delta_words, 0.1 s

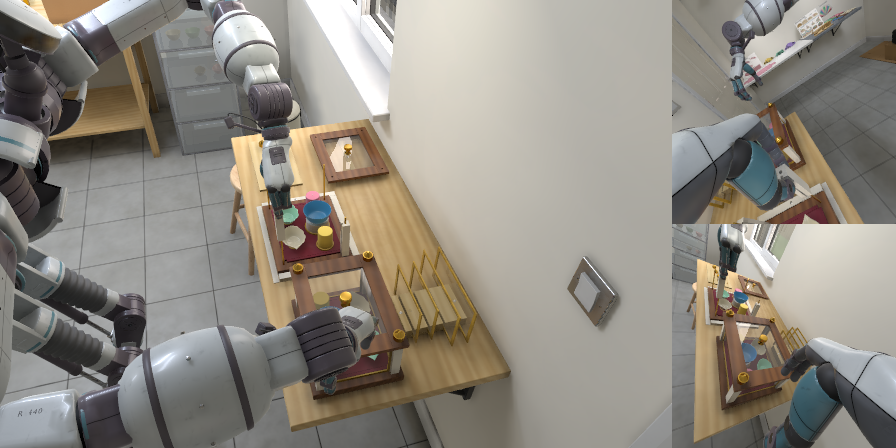R 25 831 499, 0 100 -1, 51 1 86, 90, tips 21 3 153, 34 113 154, 9 113 155. L -133 839 922, 0 100 0, -29 0 96, 6, tips 22 -38 153, 24 -74 155, 9 -56 79. Base. Camera 1067, 1 70 72, 100 -1 0

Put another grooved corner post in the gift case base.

R right 0 open 1t500500500i500500500m500500500 L right 1 down 25 near 1 tipaway 0 close 6t501492498i501508498m500500500 B500500500
